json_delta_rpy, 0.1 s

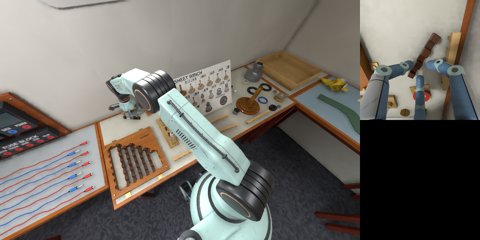R 602 223 38, 0 1 -100, 85 -53 -1, 30, tips 0 -23 147, 20 12 146, -20 12 146. Base. Camera 34 176 693, 48 -27 -83, -48 -88 0

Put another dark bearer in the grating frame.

{"arm": {"position": {"x": 0.5, "y": -0.2, "z": -5.6}, "grip": 0.17, "thumb": {"thumb_x": 0.0, "thumb_y": 6.0, "thumb_z": 0.0}, "index": {"index_x": -4.1, "index_y": -2.0, "index_z": 0.0}, "middle": {"middle_x": 3.8, "middle_y": -3.0, "middle_z": 0.1}}}
